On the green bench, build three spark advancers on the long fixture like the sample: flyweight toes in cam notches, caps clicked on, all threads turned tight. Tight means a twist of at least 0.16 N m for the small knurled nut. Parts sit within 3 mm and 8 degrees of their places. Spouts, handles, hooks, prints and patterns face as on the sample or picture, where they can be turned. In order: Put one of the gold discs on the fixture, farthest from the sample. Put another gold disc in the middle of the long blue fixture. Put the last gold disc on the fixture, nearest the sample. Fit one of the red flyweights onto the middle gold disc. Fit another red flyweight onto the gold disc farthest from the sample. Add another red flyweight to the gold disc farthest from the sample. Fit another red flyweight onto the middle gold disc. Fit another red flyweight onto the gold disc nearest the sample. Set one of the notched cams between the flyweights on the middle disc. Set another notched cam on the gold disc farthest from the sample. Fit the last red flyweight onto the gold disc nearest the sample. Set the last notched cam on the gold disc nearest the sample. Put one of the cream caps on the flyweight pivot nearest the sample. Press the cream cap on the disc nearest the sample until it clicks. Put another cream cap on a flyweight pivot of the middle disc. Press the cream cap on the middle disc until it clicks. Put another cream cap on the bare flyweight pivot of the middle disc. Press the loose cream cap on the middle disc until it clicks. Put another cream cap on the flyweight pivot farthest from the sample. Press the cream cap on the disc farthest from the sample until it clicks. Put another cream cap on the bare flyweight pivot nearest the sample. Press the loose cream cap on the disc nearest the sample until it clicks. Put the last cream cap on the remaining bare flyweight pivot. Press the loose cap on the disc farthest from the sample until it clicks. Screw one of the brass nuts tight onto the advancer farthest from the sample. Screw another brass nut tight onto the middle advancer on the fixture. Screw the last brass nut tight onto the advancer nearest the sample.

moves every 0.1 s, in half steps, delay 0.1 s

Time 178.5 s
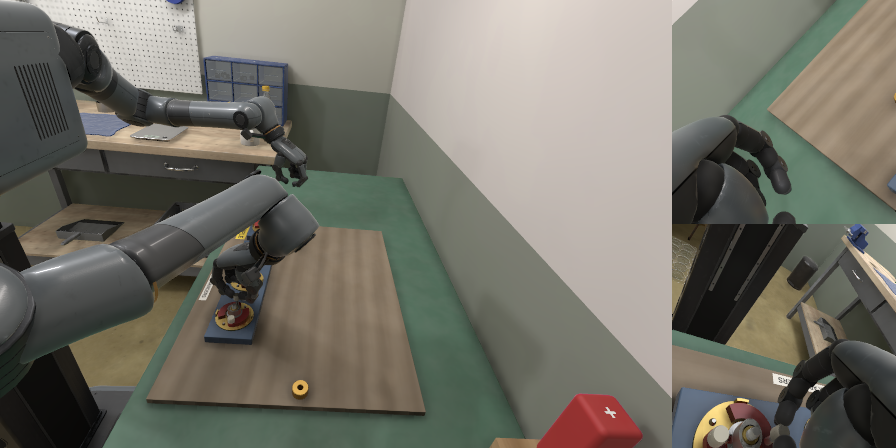C530 R462614371498600501412497547001t517532607i525554609m506545563r486543556e437552291 L476600477500600500403500524005t517469607i525438609m506457574r487460567e364559493

hold
hold
R500502500502500499500
R500504502504500499500
R500504502
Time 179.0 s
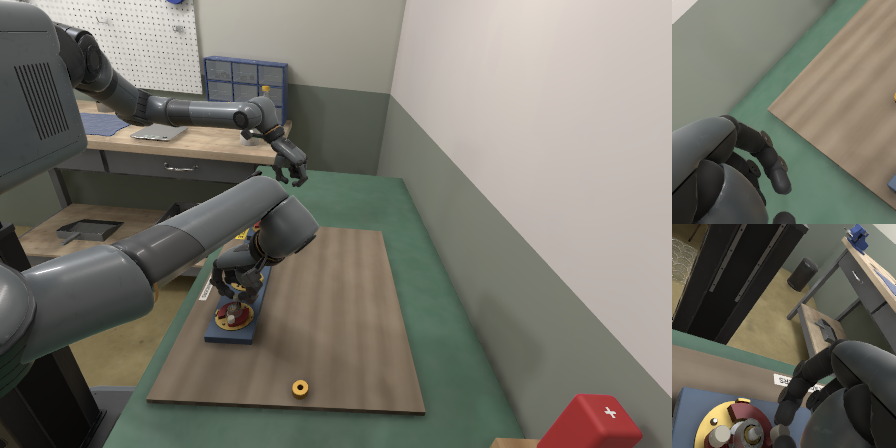C530 R462615371498600502412497547001t517532607i525554609m506545563r486543556e437552291 L476600477500600500403500524005t517469607i525438609m506457574r487460567e364559493

R500506502
R500508502
R500508500
R500508500
R500508500
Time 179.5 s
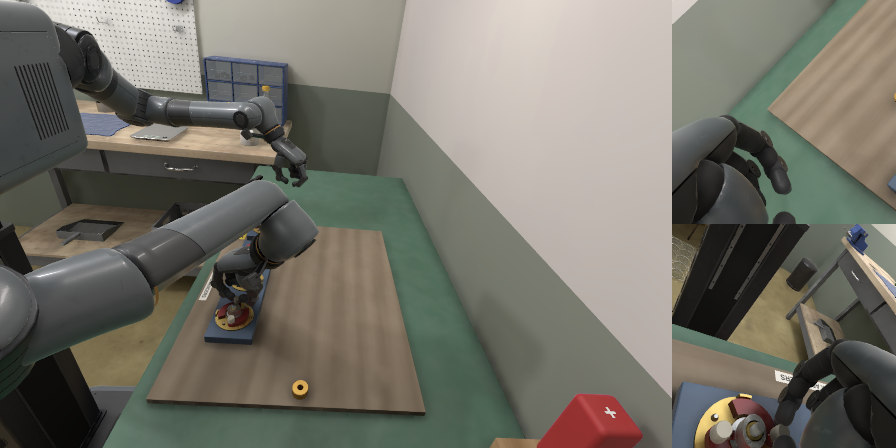C530 R462617371498600503412496547001t517532607i525554609m506545563r486543556e436553292 L476600477500600500403500524005t517469607i525438609m506457574r487460567e364559493

R500506500
R500504500
hold
hold
Rt501503499i500496498
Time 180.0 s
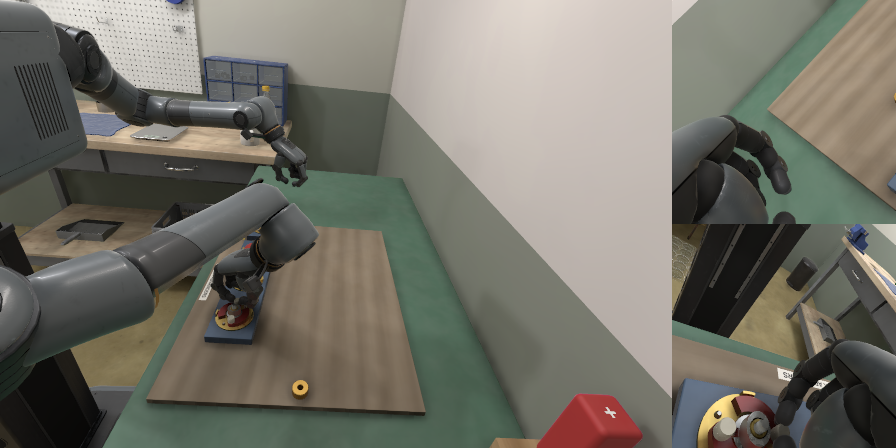C530 R462618371498600503412496547001t517532607i525554609m506545563r486543556e436554292 L476600477500600500403500524005t517469607i525438609m506457574r487460567e364559493

Rt500501500i500499500
Rt500499500i500501500
Rt500499500
R500494500t500498500i500502500
R500488500t500498500i500503500
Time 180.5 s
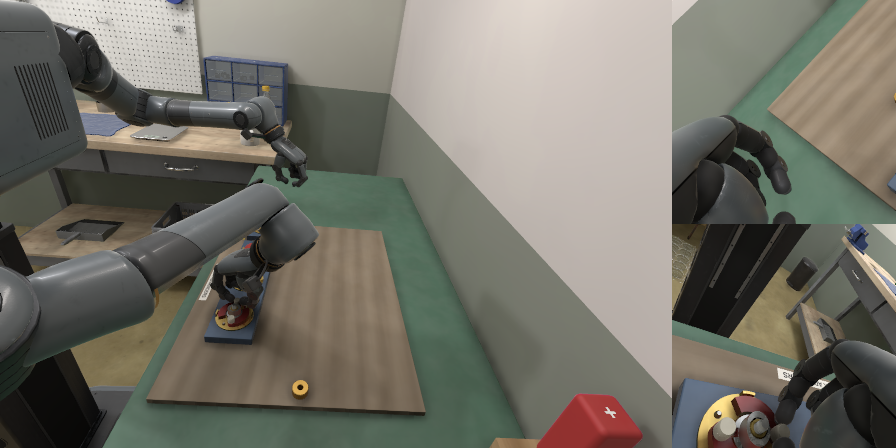C530 R462618371497600503412496547003t517530608i525556609m506545563r486543556e436554292 L476600477500600500403500524005t517469607i525438609m506457574r487460567e364559493

R500486500t500497500i500503500
R498486500t500499500i500505500m500499503r500499503
R492490498499500498500t500501500m500500506r500499505
R488496499497498497500t500503500m500501507r500499505
R487502501497498497500m500500506r500499506e503494497
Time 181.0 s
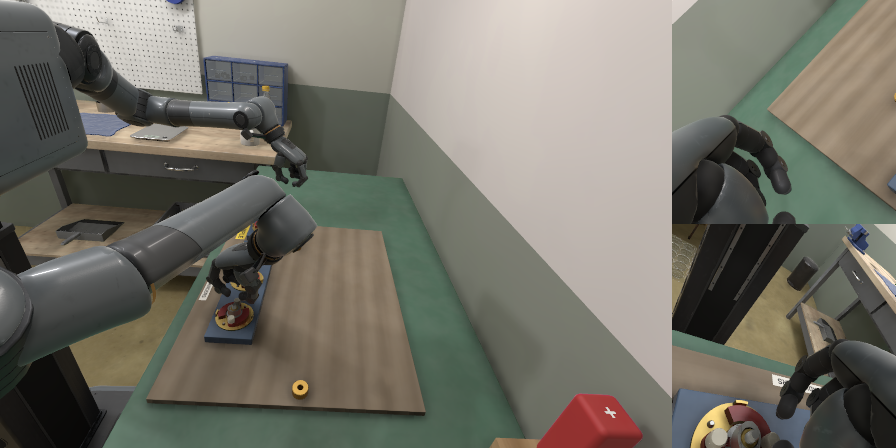C530 R461615371499600502412498547008t517529608i525561609m506544567r487542560e436553291 L476600477500600500403500524005t517469607i525438609m506457574r487460567e364559493

R487504501497500497500m500500505r500499505
R494502500m500499504r500499504
hold
hold
R498504501m500500501
R498508501
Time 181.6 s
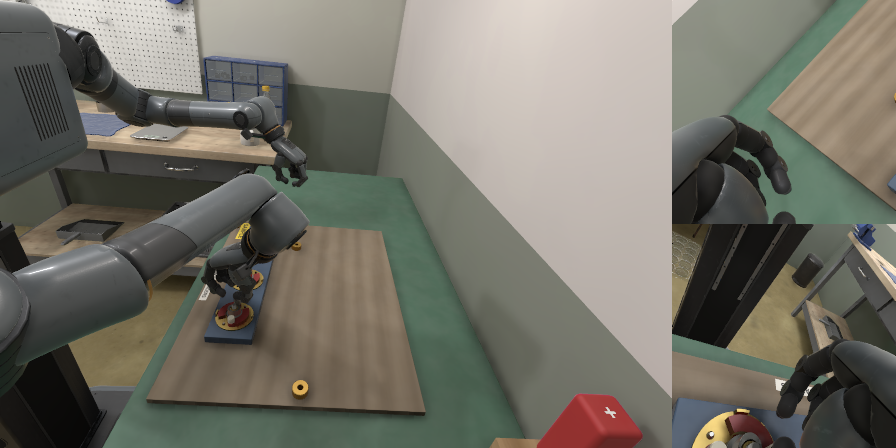C530 R459615371500600500411500546005t517531608i525562609m506544574r487540566e436552290 L476600477500600500403500524005t517469607i525438609m506457574r487460567e364560493

R498516500
R500524498
R499534496
R497540495t500499503
R497538497t500498504
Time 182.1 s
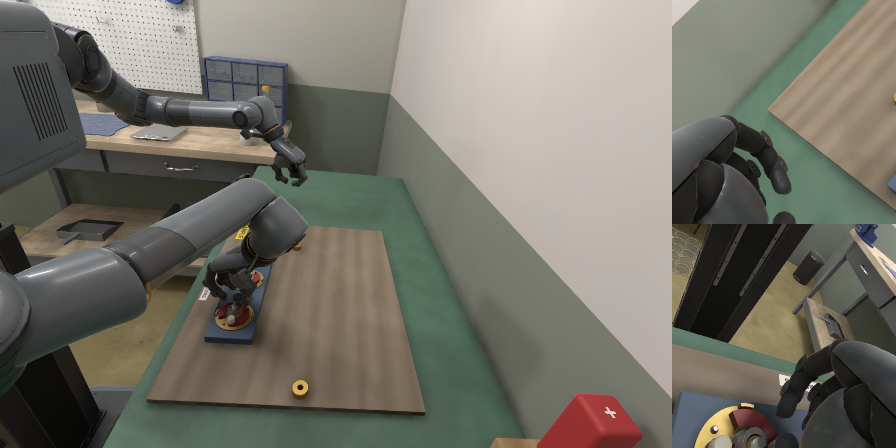C530 R460617371501600500412501547003t517533603i525562609m506544575r487540566e436553291 L476600477501600500403501524005t517469607i525438609m506457574r487460567e364560493

Rt500497506
Rt500496508
Rt500495509
R493528496t499490510i500504499
R497508497501500502500t500485511i501509500
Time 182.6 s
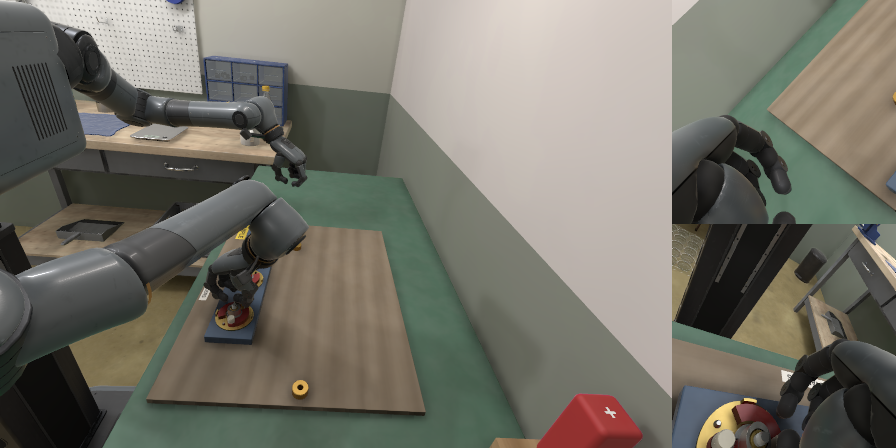C530 R460618371502600500411502547003t518533601i525562609m506544575r487540566e436553291 L476600477501600500403501524005t517469607i525438609m506457574r487460567e364560493

R503486497500500500500t500480510i501511500
R513470491500504500500t501481508
R521462483501510502500t500485503
R536470462501526502500t499500497
R557484438501542502500t499506496
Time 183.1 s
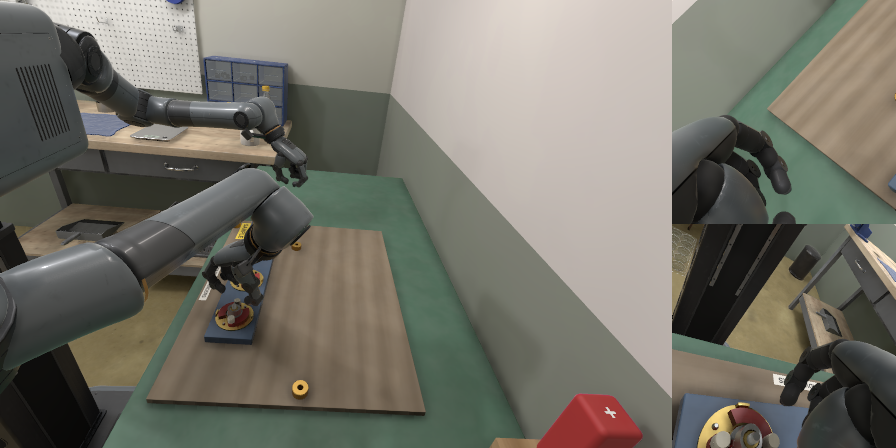C530 R463611369502600500414502552030t518512612i526573609m506544575r487540566e436551288 L476600477500600500403500524005t517469607i525438609m506457574r487460567e364560493

R576494420503554505500t499507496e477480451
R589502409503562503500
R594512406501564502500
R589524407501562502500
R581532417502556500500
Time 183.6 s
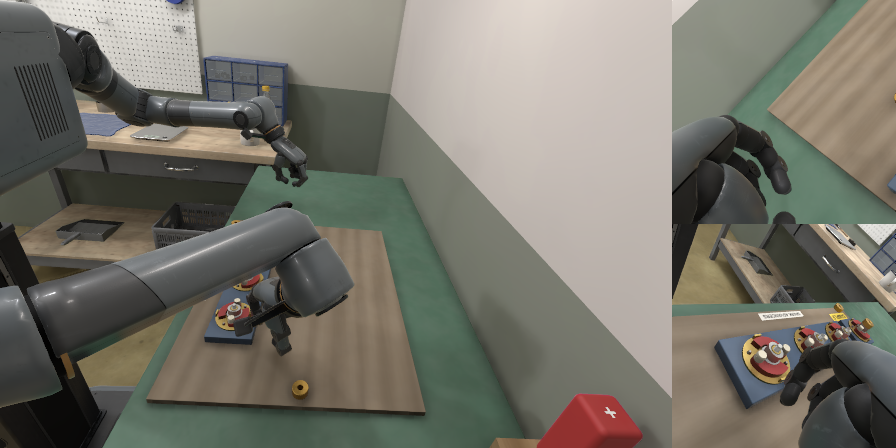C530 R485612345499600501454498589023t517519608i526574609m506544575r487540566e429547276 L476600477500600500403500524005t517469607i525438609m506457574r487460567e364560493

R567538430502548500500
R542532455500532500500
R520522478500516498500
R508510494
hold
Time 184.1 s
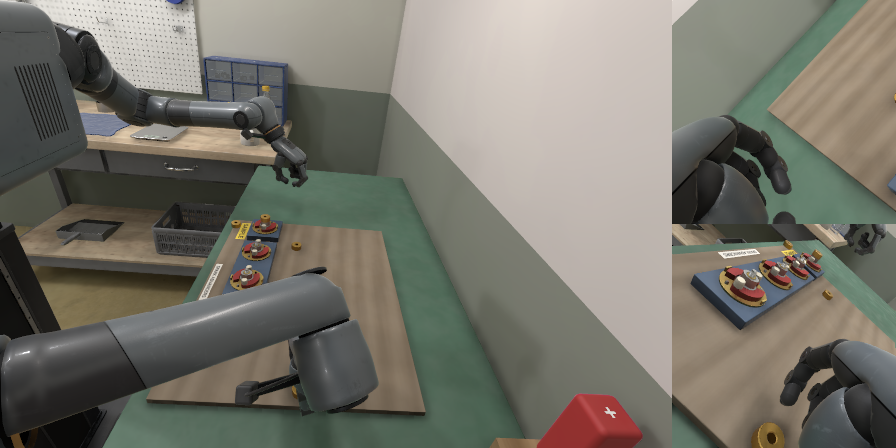C530 R498619331499600503485496599023t517519608i526574609m506544575r487540566e427549274 L476600477500600500403500524005t517469607i525438609m506457574r487460567e364560493

hold
hold
R500512500t500501500i500497500
R502522500498500500500t500503500i499495500
R501524502t500503500i499495500
